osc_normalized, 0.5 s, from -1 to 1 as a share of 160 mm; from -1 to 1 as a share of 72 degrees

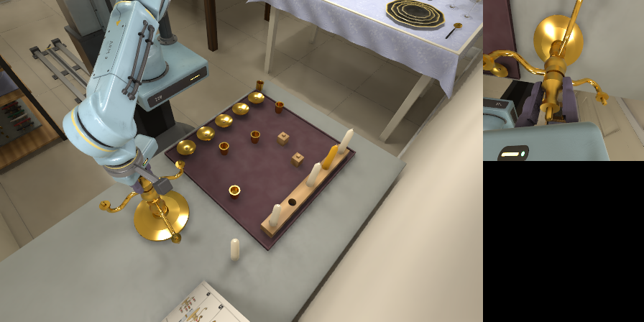R 595 -336 185, 0 0 -100, 44 -90 0, 31. Camera 942 -390 684, -39 42 -82, 72 70 2

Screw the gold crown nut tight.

[-0.090, 0.011, -0.001, -0.004, 0.008, -0.817, 0.96]
